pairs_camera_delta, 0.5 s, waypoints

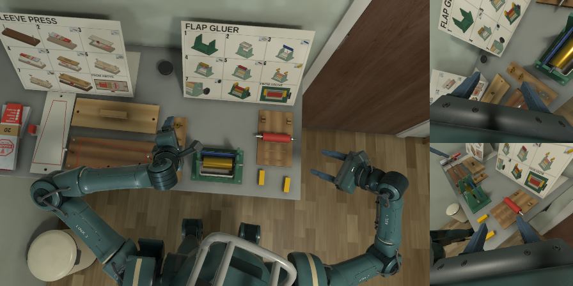R 328 61 964, -67 -25 70, 54 -81 22, 62. L -118 -25 922, 2 -48 88, 20 86 46, 88. Base. Camera 1122, 1 -23 -97

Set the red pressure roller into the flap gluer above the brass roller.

R: position x=-85 y=-94 z=+110 rotation rx=+2.3 ry=-10.1 rz=-25.6 grip=-12 | L: position x=-36 y=+39 z=+7 rotation rx=-17.1 ry=+28.8 rz=+1.1 grip=+12 | base forward=+0 left=+0 turn_left=+0.0
